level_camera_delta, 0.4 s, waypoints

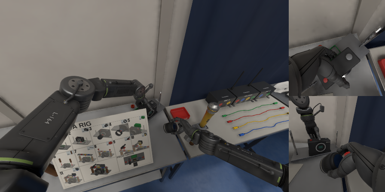R 156 573 342, -61 75 25, 11 -23 97, 50, tips 12 7 104, 20 69 105, 5 69 105, -9 36 47, -18 35 43. L 20 578 489, 53 80 -27, 44 -53 -72, 81, tips 13 10 103, 18 -89 104, 3 -89 105, -11 -90 102, -24 -88 86. Base. Camera 1466, 0 70 72, 100 0 0

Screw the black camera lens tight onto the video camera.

R471516526497538545485t501516498i499492499m500493498r500499500l500500500 L500500500t500500500i500500500m500500500l500501500 B500500500
